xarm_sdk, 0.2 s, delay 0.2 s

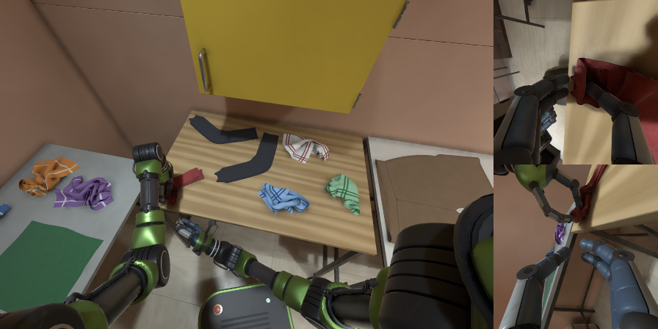R 423 194 805, 71 69 -14, 24 -43 -87, 14, tips 0 -16 146, 12 15 147, -12 16 146. L 544 259 813, -43 16 -89, 83 -31 -46, 24, tips 0 23 146, 12 -18 146, -12 -18 147. Base. Head -9 54. Camera 106 -10 1595, 57 -9 -82, -15 -99 0
right.set_servo_cartesian([423.1, 194.1, 805.3, -99.3, -28.0, -41.3])
right.set_gripper_position(96)
right.move_thumb(0.0, -16.1, 145.5)
right.move_index(11.5, 15.0, 146.6)
right.move_middle(-11.5, 15.5, 146.5)
left.set_servo_cartesian([543.5, 258.5, 813.4, -152.5, 0.0, 69.4])
left.set_gripper_position(161)
left.move_thumb(0.0, 23.3, 146.3)
left.move_index(11.5, -17.6, 146.4)
left.move_middle(-11.5, -17.6, 146.6)
base.move(0.0, 0.0, 0.0)
head.move(-8.7, 54.5)

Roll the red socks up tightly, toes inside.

right.set_servo_cartesian([422.9, 194.2, 805.4, -99.3, -28.0, -41.3])
right.set_gripper_position(97)
right.move_thumb(0.0, -16.0, 146.0)
right.move_index(11.5, 15.0, 146.8)
right.move_middle(-11.5, 15.2, 146.4)
left.set_servo_cartesian([551.7, 255.8, 816.3, -170.0, 0.3, 69.3])
left.set_gripper_position(168)
left.move_thumb(0.0, 21.8, 145.6)
left.move_index(11.5, -19.3, 146.4)
left.move_middle(-11.5, -19.3, 146.6)
base.move(0.0, 0.1, 0.0)
head.move(-8.7, 54.4)
